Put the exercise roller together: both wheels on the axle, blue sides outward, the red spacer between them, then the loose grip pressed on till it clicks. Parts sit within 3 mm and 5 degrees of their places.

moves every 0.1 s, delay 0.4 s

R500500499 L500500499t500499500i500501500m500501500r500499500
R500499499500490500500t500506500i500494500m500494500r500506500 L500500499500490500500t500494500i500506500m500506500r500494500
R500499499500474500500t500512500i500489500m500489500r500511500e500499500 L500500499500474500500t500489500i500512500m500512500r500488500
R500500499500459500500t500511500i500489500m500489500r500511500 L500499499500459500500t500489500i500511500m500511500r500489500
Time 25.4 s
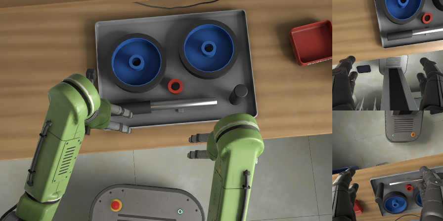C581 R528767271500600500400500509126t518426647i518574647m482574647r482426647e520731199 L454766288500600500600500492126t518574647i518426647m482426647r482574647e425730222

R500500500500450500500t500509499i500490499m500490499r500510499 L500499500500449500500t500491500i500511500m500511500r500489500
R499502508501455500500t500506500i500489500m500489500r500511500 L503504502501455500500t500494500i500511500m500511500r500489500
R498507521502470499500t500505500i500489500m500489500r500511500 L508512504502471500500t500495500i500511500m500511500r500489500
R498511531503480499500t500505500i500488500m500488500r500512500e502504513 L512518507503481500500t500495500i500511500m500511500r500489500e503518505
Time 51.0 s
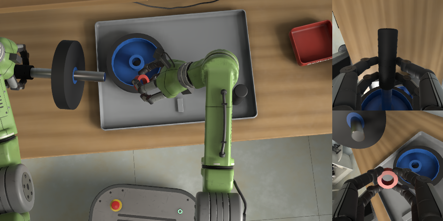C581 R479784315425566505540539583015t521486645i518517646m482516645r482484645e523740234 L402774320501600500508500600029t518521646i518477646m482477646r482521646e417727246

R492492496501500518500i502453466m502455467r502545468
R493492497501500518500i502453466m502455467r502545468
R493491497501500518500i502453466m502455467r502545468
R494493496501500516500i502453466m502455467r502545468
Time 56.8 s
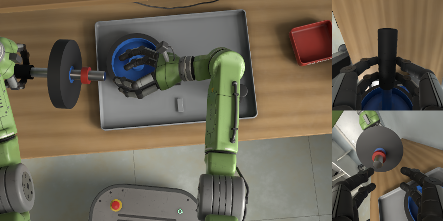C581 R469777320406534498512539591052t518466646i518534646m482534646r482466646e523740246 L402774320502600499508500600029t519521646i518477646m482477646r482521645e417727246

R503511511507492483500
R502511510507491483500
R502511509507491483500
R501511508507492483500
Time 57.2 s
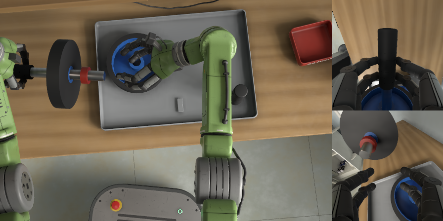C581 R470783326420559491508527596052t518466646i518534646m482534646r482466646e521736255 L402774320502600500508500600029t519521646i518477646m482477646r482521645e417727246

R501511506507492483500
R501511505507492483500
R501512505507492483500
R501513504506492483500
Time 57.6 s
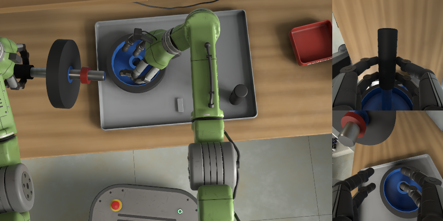C581 R472788330435575488502517598052t518466646i518534646m482534646r482466646e517733261 L402774320502600499508500600029t519521646i518477646m482477646r482521645e417727246

R501512504507492483500
R500512503507492483500
R500513503507492483500
R500513502506492484500
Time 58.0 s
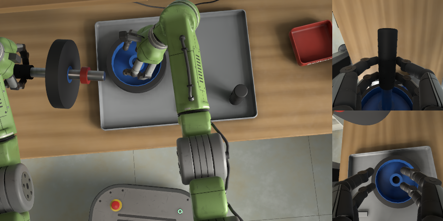C581 R472794333457590489493509599052t518466646i518534646m482534646r482466646e511731264 L402774320502600499508500600029t519521646i518477646m482477646r482521645e417727246

R500511502506492485500
R500509502506494487500
R501507501505496490500
R501504500503497494500
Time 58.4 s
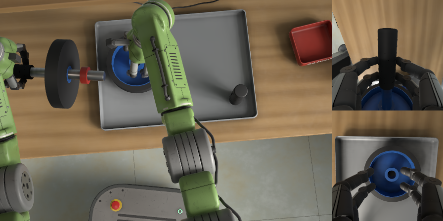C581 R473800335482598494483503598052t518466646i518534646m482534646r482466646e505732264 L402774320502600499508500600029t519521646i518477646m482477646r482521645e417727246

hold
hold
hold
Lt499466484r500451462
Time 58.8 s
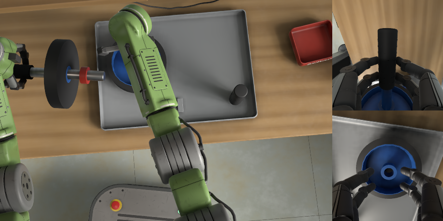C581 R473804336499600500475500597052t518466646i518534646m482534646r482466646e501732264 L402774320502600499508500600029t519521646i518477646m482477646r482521645e417727246

hold
R502499498
hold
hold
R501499499
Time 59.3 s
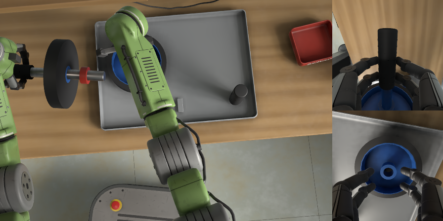C581 R473805336500600500474500597052t518466646i518534646m482534646r482466646e500732264 L402774320502600499508500600029t518521646i518477646m482477646r482521645e417727246

hold
R501501499t500503500i500498500m500497500r500502500
R499511499t500505500i500495500m500495500r500504500
R497521500r500504500
R498523499t500505500i500495500m500495500r500504500
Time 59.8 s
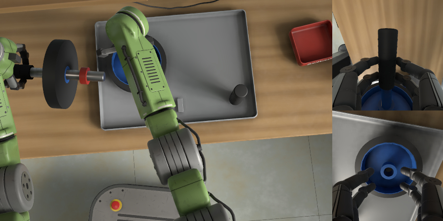C581 R474805336500600500474500597052t518466646i518534646m482534646r482466646e501732264 L402774320502600499508500600029t518521646i518477646m482477646r482521645e417727246

R500517499t500505500i500495500m500495500r500504500
R501510498t500505500m500495500r500504500
R501502499t500505500i500496500m500495500r500504500
Rt500505500i500496500m500495500r500504500
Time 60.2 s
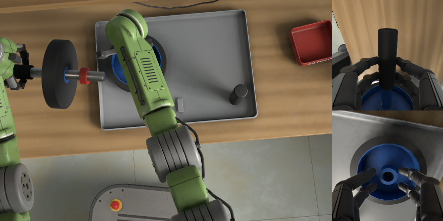C581 R473812337500600500474500597042t518471646i518529646m482530646r482469646e499733266 L402774320502600499508500600029t518521646i518477646m482477646r482521645e417727246

Rt500505500i500496500m500495500r500504500
Rt500505500i500496500m500495500r500504500
Rt501500500i500496500m500499500r500504500
Rt500499500i500496500m500501500r500504500
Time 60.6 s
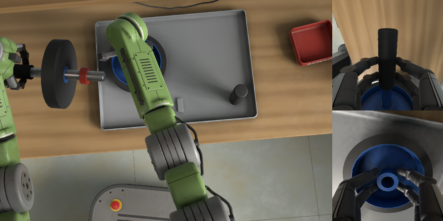C581 R473815337500600500474500597030t518478646i518524646m482523646r482474646e499733266 L402774320502600499508500600029t518521646i518477646m482477646r482521645e417727246

Ri500496501r500504501
Ri500501500r500504500
Rt500514495i500482493m500481493r500517493
Rt500526488i500466481m500464482r500534482
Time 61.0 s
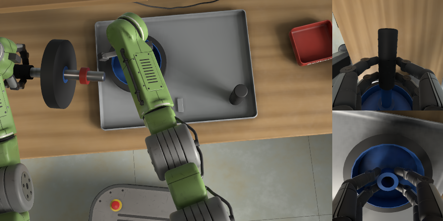C581 R473815337500600500474500597025t519479647i518520646m482522647r482479646e499733266 L402774320502600499508500600029t518521646i518477646m482477646r482521645e417727246

Rt500526487i500462479m500462480r500536480
Ri500464480m500466481r500535480
Rm500467482
Ri500465481
R501497499t499523489
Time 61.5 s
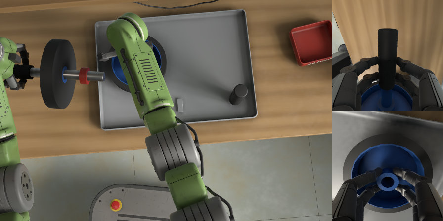C581 R473815337500600500474500597017t519483645i518517645m482517645r482482645e499733266 L402774320502600499508500600029t518521646i518477646m482477646r482521645e417727246

hold
hold
hold
R501485498500500503500
R501472499500500507500
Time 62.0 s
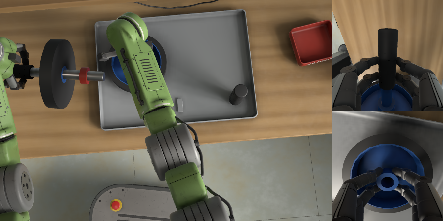C581 R473814337500600500474500597016t519484645i518517645m482517645r482482645e499733266 L402774320502600499508500600029t518521646i518477646m482477646r482521645e417727246

R502467501501500512500t499524487i500463478m500464480r500537478e515504493
R503470502501500517500t499528485i500459474m500460476r500541474
R504475504501500520500t499531482i500456469m500457471r500545469
R503478505501500520500t498532481i500454467m500455469r500547467
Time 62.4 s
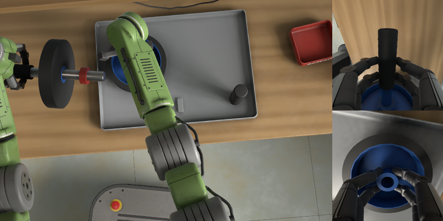C581 R472811337497600500474499597016t519484645i518517645m482517645r482482645e501733265 L402774320502600499508500600029t518521646i518477646m482477646r482521645e417727246

R503481505501500520500
R503481505502500520500
R503482505502501520500m501455468r501546468
R502482504501500520500
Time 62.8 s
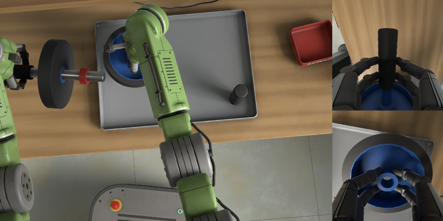C581 R473799339473596502475491596015t520485645i518517645m482517645r482483645e509735262 L402774320502600499508500600029t518521646i518477646m482477646r482521645e417727246

R502482504501500521500
R503482504501500521500
R503483504501500520500
R502483505502500520500
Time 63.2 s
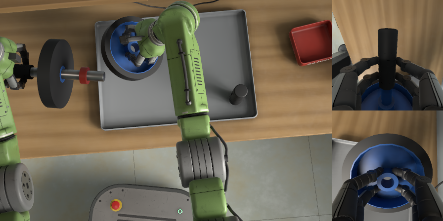C581 R472791342443582505480481596015t520485645i518517645m482517645r482483645e516736261 L402774320502600499508500600029t518521646i518477646m482477646r482521645e417727246

R501483505502500520500
R501483504501500520500
R502483504501500520500
R502484503502500520500
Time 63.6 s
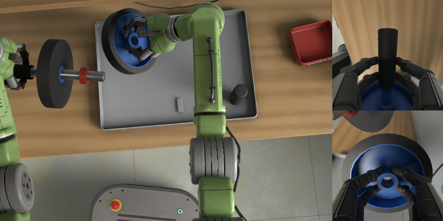C581 R472784344424565506486475596015t520485645i518517645m482517645r482483645e522736263 L402774320502600499508500600029t518521646i518477646m482477646r482521645e417727246

R501484504502500520500
R500484504501500520500
R501486503501500517500
R501489501501500512500
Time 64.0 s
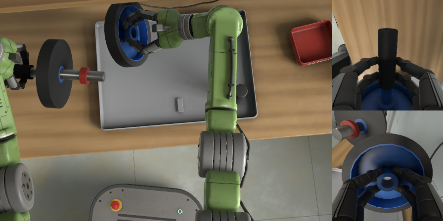C581 R472776347407537507495469595015t520485645i518517645m482517645r482483645e525736266 L402774320502600499508500600029t518521646i518477646m482477646r482521645e417727246

R500493500501500507500i501454467m501455468r501545468
R500495499500500504500i501454467m501455468r501545468
Ri501454467m501455468r501545468
Ri501454467m501455468r501546468
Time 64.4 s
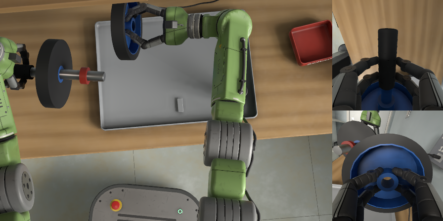C581 R472770348401515508502467594015t520485645i518517645m482517645r482483645e528733272 L402774320502600499508500600029t518521646i518477646m482477646r482521645e417727246

R500499497i501454467m501455468r501546468
Ri501454467m501455468r501545468
R500499496i501454467m501455468r501545468
R500499487i501454467m501455468r501545468
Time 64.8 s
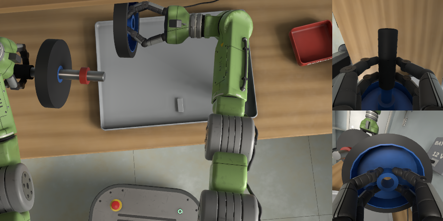C581 R472769349401510508504467594015t520485645i518517645m482517645r482483645e528732273 L402774320502600499508500600029t518521646i518477646m482477646r482521645e417727246

R499499475501501500500i502454467m502455468r502546468
R497499464i502454467m502455468r502546468
R496497458i502454467m502455468r502545468
R496498457i502454467m502455468r502545468
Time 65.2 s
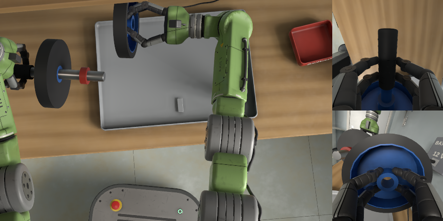C581 R472769347401510508504467594015t520485645i518517645m482517645r482483645e527734270 L402774320502600499508500600029t518521646i518477646m482477646r482521645e417727246

R496499457500500501500i502454467m502455468r502545468
R496500458i502454467m502455468r502546468
R495500461500500500500t498530482i502454467m502455468r502546468
R491500471i502454467m502455468r502545468
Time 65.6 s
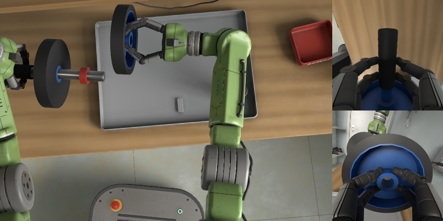C581 R471769334401511509505466594015t520485645i518517645m482517645r482483645e525746250 L402774320502600499508500600029t518521646i518477646m482477646r482521645e417727246

R488501482i502454467m502455468r502545468
R488501492i502454467m502455468r502545468
R489501498i502454467m502455468r502545468 Lt501466483i499550468m499551467r499451461
R491500500i502454467m502455468r502545468
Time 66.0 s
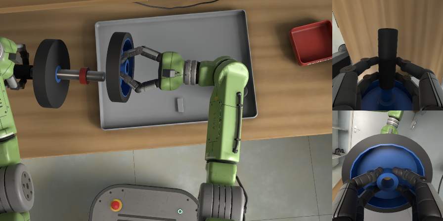C581 R468769317401511510506466594015t520485645i518516645m482517645r482483645e523751233 L402774320502600499508500600029t518521646i518477646m482477646r482521645e417727246

R494500499i502454467m502455468r502545468
R495500498i502454467m502455468r502545468
R494500498i502454467m502455468r502545468
R496499499i502454467m502455468r502545468
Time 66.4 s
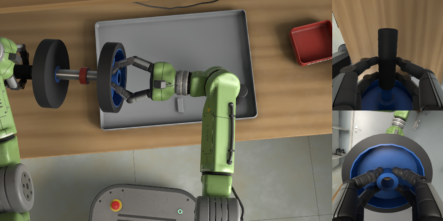C581 R463770315401511510505466594015t520485645i518516645m482517645r482483645e522751232 L402774320502600499508500600029t519521646i518477646m482477646r482521645e417727246

Ri502454467m502455468r502545468
Ri502454467m502455468r502545468
Ri502454467m502455468r502545468
Ri502454467m502455468r502545468
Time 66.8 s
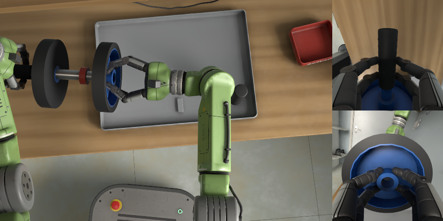C581 R460770315401511510505466594015t520485645i518516645m482517645r482483645e522751232 L402774320502600499509500600029t519521646i518477646m482477646r482521645e417727246

Ri502454467m502455468r502545468
R501499498i502454467m502455468r502545468
Ri502454467m502455468r502545468
Ri502454467m502455468r502545468
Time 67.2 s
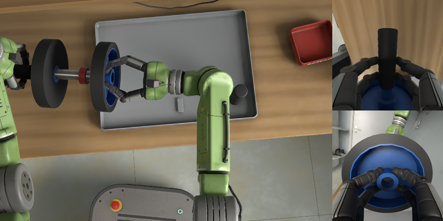C581 R460770315401511510506467594015t520485645i518516645m482517645r482483645e522751232 L402774320502600499509500600029t519521646i518477646m482477646r482521645e417727246

Ri502454467m503455468r503545468
Rt497530482i503454467m503455468r503545468
Ri503454467m503455467r503545468
R495500499i503454467m503455467r503545468
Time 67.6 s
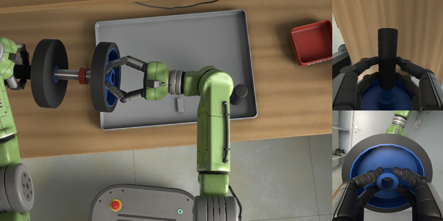C581 R460770315401511510506466594015t520485645i518516645m482517645r482483645e522751232 L402774320502600499509500600029t519521646i518477646m482477646r482521645e417727246

R484501499i503454467m503454467r503545468
R473502500i503454467m503454467r503545468
R465502501i503454467m503454467r503545468
R464503501i503454467m503454467r503545468
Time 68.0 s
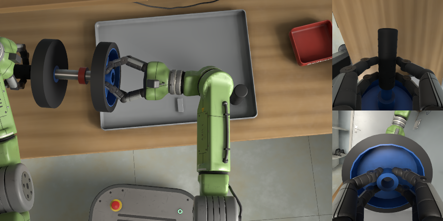C581 R459770315401511510506466594015t519485645i518516645m482517645r482483645e522751232 L402774320502600499509500600029t519521646i518477646m482477646r482521645e417727246

R471502500i503454467m503454467r503545468 L501498499500499499500
R482501500i503454467m503454467r503545468
R493500499i503454467m503454467r503545468
R499499498i503454467m503454467r503545468 L501497498
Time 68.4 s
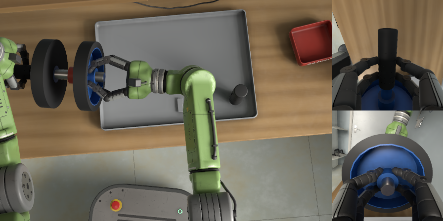C581 R445772316401511509505467594015t519485645i518516645m482517645r482483645e518751234 L402774320502600499509500600029t519521646i518477646m482477646r482521645e417727246

Ri503454467m503454467r503545468
Ri503454467m503454467r503545468
Rt499516492i502473487m502473487r502526487
R502499499t500500501i500499500m500499500r500501500
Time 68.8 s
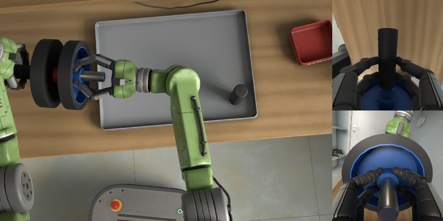C581 R441772316401511510506467594015t519485645i518516645m482517645r482483645e517751235 L402774320502600499508500600029t519521646i518477646m482477646r482521645e417727246

Rt500499500i500501500m500501500r500499500
R502499498t500499500i500501500m500501500r500499500
Rt500499499i500501499m500501499
Rt500498500i500502500m500501500r500499500
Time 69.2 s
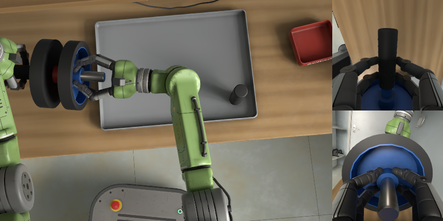C581 R441772316401511510506466594019t519483646i518518646m482519646r482481646e517751235 L402774320502600499508500600029t519521646i518477646m482477646r482521645e417727246

Rt499490500i500510500m500508500r500491500
Rt499482501i500518500m500516500r500483500
R507498498t499484501i500518500m500521500r500483500
R518497498i500510501m500512501r500490501
